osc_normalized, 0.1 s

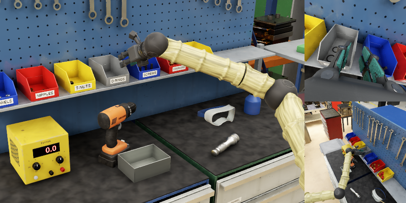R 801 -802 357, 62 -62 -48, -71 -70 -1, 34. Camera 383 798 877, 18 -90 -39, -98 -20 2

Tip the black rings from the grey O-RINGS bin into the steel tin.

[0.042, -0.033, -0.044, 0.000, 0.000, 0.000, 0.38]
